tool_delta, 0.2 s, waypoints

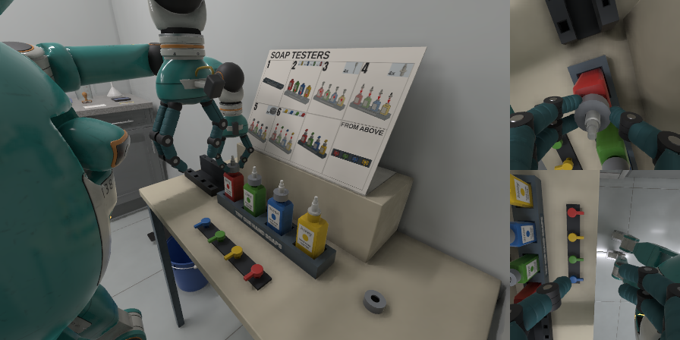R -101 152 366, -1 100 0, -70 -1 -72, 49, tips 0 -33 145, 12 32 147, -12 32 146. L -63 287 617, 0 100 0, 94 0 34, 26, tips 0 22 145, 12 -21 146, -12 -22 146. Base. Camera 427, 0 44 90, 100 0 0

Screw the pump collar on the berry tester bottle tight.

R500500500500500500501t500500500i500500500m500500500 L499500500500500558485t500476489i500518494m500520493 B500500500
